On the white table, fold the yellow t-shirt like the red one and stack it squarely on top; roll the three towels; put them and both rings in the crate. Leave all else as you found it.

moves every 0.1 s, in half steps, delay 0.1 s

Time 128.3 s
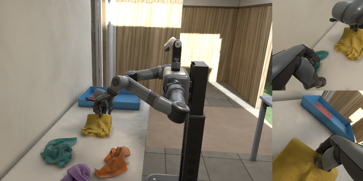C518 R439682656499600495506505600000t517545621i525559625m506557625r487552621e494618703 L457637572500600500594500466050t517486624i527420625m506420625r484420621e556616524

R500458496506500499500m500489495e497454486
R500458496506500499500e499456486
R500454502504498500500r500499500e499452494 Le500502500
R501452508e501446506
R499450512500498500500e501446508
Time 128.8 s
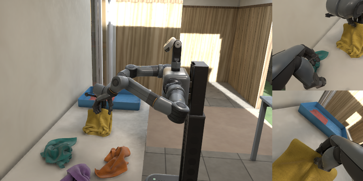C518 R439670656500600500505500600000t517545621i525559625m506558625r487552621e493605700 L457637572500600500594500466050t517486624i527420625m506420625r484420621e556616524

R499452512500496500500e503448508
R501452512e505448506
R501450510e508446505
R501450510500498498500e510448503
R499450510500496498500e514448505
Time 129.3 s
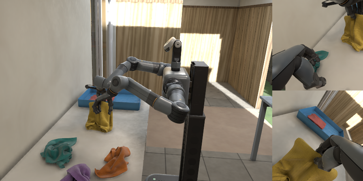C518 R439657659500600500503500600000t517545621i525559625m506558625r487551621e494591702 L457637572500600500594500465050t517486624i527420625m506420625r484420621e556616524

R499452512500496500500e514450503
R501452512e516450501
R501450512500498500500e516452501
R501450510e518454498
R501452512500496500500e520454496
